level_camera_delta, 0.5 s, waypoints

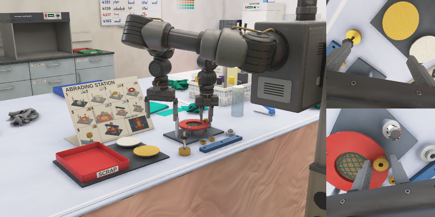R 205 519 1608, 0 100 0, 100 0 0, 37. L -14 425 1361, 1 100 0, -93 0 37, 110. Base. Camera 596, 0 28 96, 100 2 0

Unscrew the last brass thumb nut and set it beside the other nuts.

R500500500500638500500 L500500500 B500500500
